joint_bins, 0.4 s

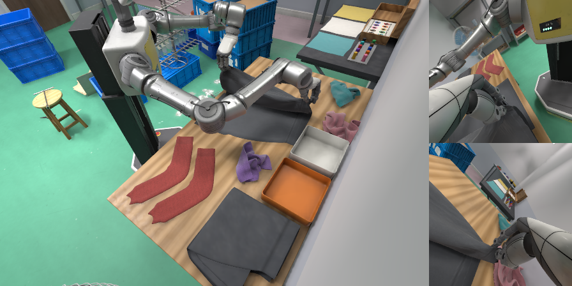R joints 63 58 -45 80 78 -59 -17, 815 -338 936, 23 -9 -97, 70 70 10, 0, tips 19 50 132, 32 59 136, 6 61 137, -11 52 131. L joints 77 26 -43 109 106 -90 -27, 475 -86 991, 4 6 -100, 58 81 7, 0, tips 19 -51 132, 27 -62 137, 7 -60 136, -11 -53 132. Torso joints 602. Base. Camera 381 -1057 1601, 0 63 -78, 99 -9 -7

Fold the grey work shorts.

107 142 136 150 123 146 128 0 128 128 128 128 128 128 128 128 128 128 128 128 134 112 113 135 113 133 144 0 128 128 128 128 128 128 128 128 128 128 128 128 128 128 128 128
